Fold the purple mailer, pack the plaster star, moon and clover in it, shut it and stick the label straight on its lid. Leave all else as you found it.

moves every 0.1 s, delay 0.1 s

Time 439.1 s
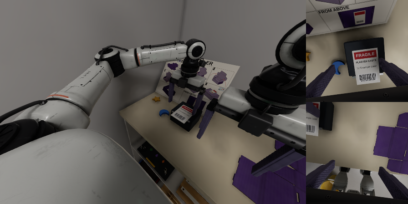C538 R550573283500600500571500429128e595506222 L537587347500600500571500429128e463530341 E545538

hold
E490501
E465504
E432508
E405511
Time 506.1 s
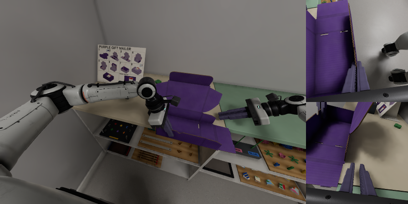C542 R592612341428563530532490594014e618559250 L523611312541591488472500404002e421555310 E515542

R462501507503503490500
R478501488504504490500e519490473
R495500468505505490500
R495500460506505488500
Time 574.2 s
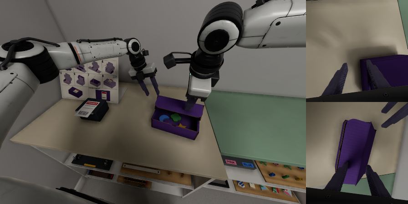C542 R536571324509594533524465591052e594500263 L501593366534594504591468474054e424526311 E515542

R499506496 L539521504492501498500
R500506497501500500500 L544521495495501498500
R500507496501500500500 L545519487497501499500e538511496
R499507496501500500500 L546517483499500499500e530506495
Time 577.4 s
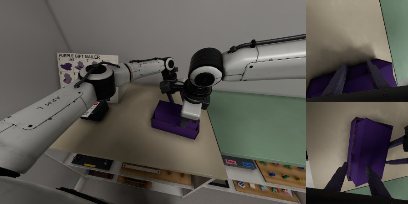C542 R534587315508597523533476591052e593505266 L541609355539591487586459470054e462540312 E515542

R495515490490500503500
R498514496496500501500
R499506499
hold
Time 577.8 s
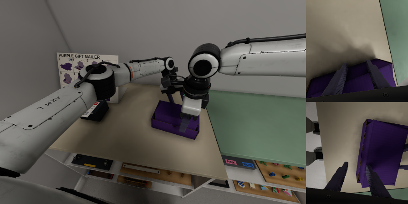C542 R532590311503600508533491594052e594510268 L541609355539591487586459469054e462540312 E515542

hold
hold
R499511498
R498521495e500505503
R498523495
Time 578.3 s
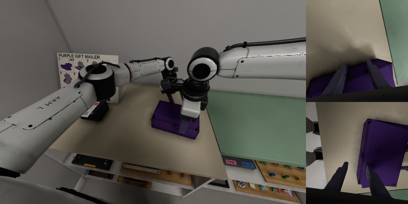C542 R532593310503600508533491594052e594510269 L541609355539591487586459470054e462540312 E515542

R499520496
R499516496
R499513497
R500507499
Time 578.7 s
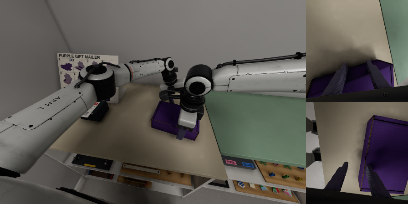C542 R531601309503600508533491594052e594514270 L541610355539591487586459470054e462540312 E515542

hold
hold
R500489499 L492481506
R499475498 L483462511
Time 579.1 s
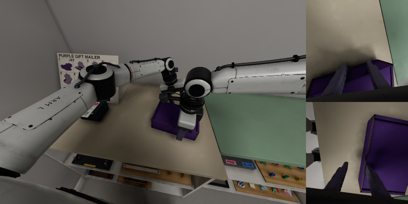C542 R531602309503600509533491594052e594514270 L541610355539591487586459470054e462540312 E515542

R499467499e500483492 L478454509e484474502
R500470498 L478459503
R500482499 L486475501
L496492500
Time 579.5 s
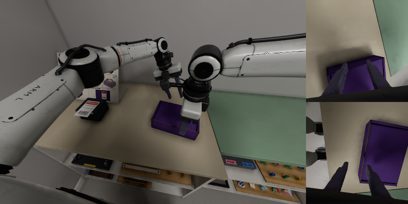C542 R531589308503600508533491594052e594508267 L532590358539591487586459470054e455530313 E515542

hold
hold
hold
hold
B498500505
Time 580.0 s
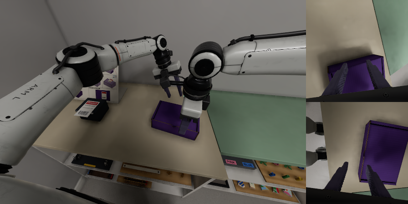C542 R531588308503600508533491594052e594508267 L532589358539591487586459470054e454529313 E515542

B492500518
B485500536
R498499499 L497499499 B479499551
B476498559
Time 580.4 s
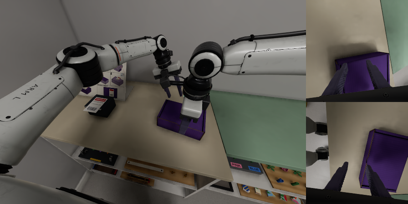C542 R531588308503600508533492594052e595508266 L532590358538591486586459470054e457529315 E515542

R499500500 L499499500 B476499558
B479499550
B485499537
L502501500 B493500519
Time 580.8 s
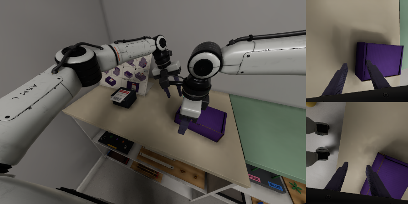C542 R530588308503600508533491594052e595508267 L532589358539591487586459469054e455529315 E515542

R502500501
R502500501 L502501501
hold
R500500499
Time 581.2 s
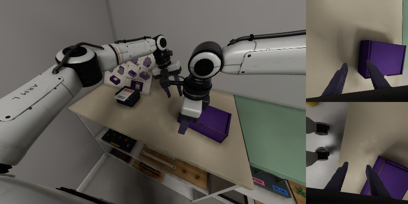C542 R531588308503600508533491594052e594508267 L532589358539591487586459470054e454529313 E515542

hold
hold
R523498506502489499500 L477499499510511504528
R546495512504478499500 L454497498520522509500
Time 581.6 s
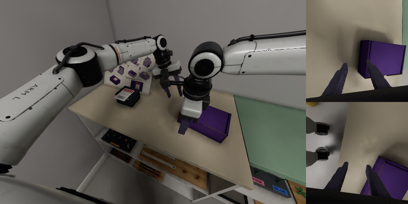C542 R531588308503600508533491594052e594508267 L532589358539591487586459470054e454529313 E515542

R555494514504474499500 L445495498523526510500e444476496
R555494514504473498500 L446496497523526510500
R555495514505473498500e533509470 L445497497523526511500
R554495514505474498500 L445497496523527511500
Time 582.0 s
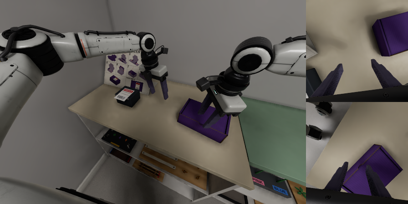C542 R556586314500599516492484598052e611513256 L507588357523597511568492427082e431520311 E515542

R554494514505474498500 L446497496522527511500
R553494515505473498500 L447497497522526511500
R554495515505473497500 L446497497522526511500e445502470
R554494514505473497500 L446497497523526511500e443509463
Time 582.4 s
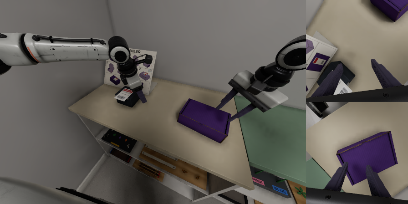C542 R580583321494597522454478586052e623518243 L483586356517591537532531410082e406517302 E515542

R554494514505473498500e509508485 L446497497523526510500e441520456
R550495514504475498500 L447497497522526510500
R530497508503485498500 L447497497522525511500
R510500502 L450498497521523510500
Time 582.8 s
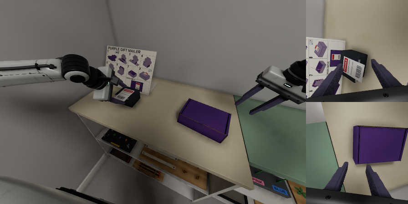C542 R602581327488596524426475562052e627523237 L459585355524577560490563423082e380526282 E515542

R500499500 L468499498514515506500
hold
L500500501
hold
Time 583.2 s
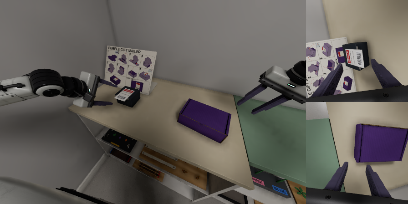C542 R603581327488596525424475560052e627523237 L448584354530568567472574438082e368538263 E515542

R499499500500500500478 L499502502
L503511512
L507520523499501500500
R501501501 L509522526
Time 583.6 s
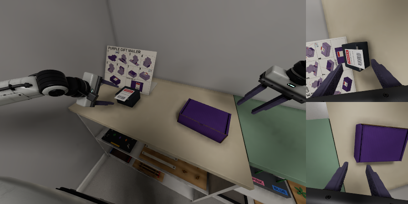C542 R603581327488596525424475560052e627523237 L449587358530568567472573438082e369537266 E515542

L508518524500501500500
L508512521
L507508517
L504504509
